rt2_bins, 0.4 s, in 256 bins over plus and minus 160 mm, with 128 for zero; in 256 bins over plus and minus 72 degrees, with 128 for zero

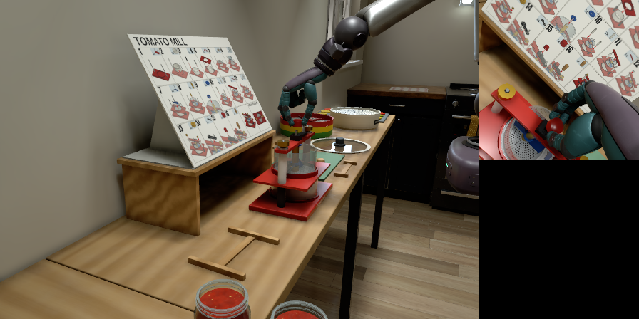R 506 192 213, 0 1 -100, 98 22 0, 15, tips 15 30 124, 24 60 126, 6 62 125, -10 43 56, -22 41 51. Base. Camera 195 1102 395, 44 -85 -29, -89 -46 0

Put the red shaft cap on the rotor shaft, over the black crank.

0 127 128 120 129 128 128 253 128 128 128 128 128 128 128 128 128 128 128 128 128 128 128 128 128 128
